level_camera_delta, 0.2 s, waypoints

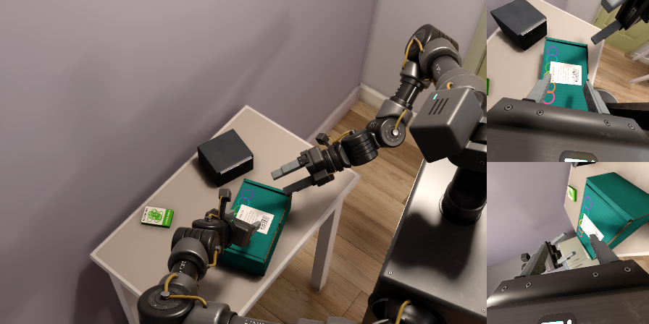R 83 1378 901, -90 37 -24, 36 93 9, 80. L -15 1407 810, 36 70 62, 88 -4 -47, 62. Base. Camera 1558, -1 82 57, 100 1 0

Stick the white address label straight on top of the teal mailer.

R500500501500500500500 L501495491500501499518 B500500500
